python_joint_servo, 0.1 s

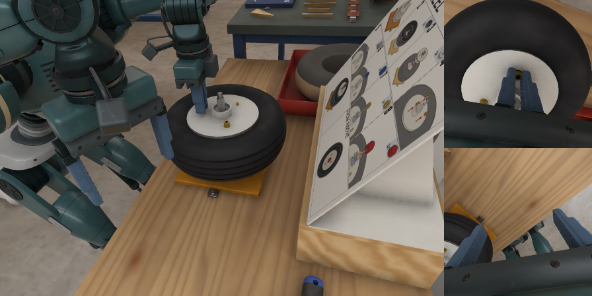R joints 132 53 -114 91 -66 100 -115, 460 -311 255, 1 0 -100, -50 -87 -1, 97. L joints 99 12 -85 90 -81 97 -98, 431 -13 157, 0 0 -100, -6 100 0, 9. Torso joints 259. Base. Camera 685 -541 529, -29 70 -65, 95 30 -10
right.servo_j([2.296, 0.919, -1.987, 1.580, -1.151, 1.740, -2.012])
right.gripper.move(0.097)
left.servo_j([1.730, 0.212, -1.479, 1.563, -1.411, 1.696, -1.712])
left.gripper.move(0.009)
torso.move(0.259)
base.move(0.000, 0.000, 0.000)

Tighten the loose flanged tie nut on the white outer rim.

left.servo_j([1.711, 0.209, -1.456, 1.563, -1.431, 1.717, -2.179])
left.gripper.move(0.019)
